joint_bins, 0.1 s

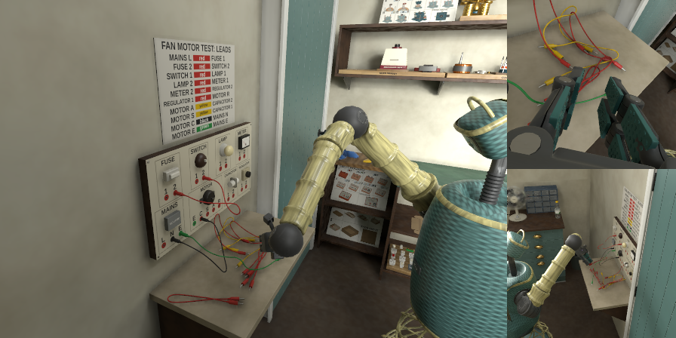R joints 133 -7 52 93 -72 -101 -33, 699 72 927, 27 -77 -58, -95 -33 -2, 30. Torso joints 421. Base. Camera 617 921 1500, 15 -93 -34, -99 -17 2

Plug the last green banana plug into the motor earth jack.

129 128 127 127 131 129 128 68 128 128 128 128
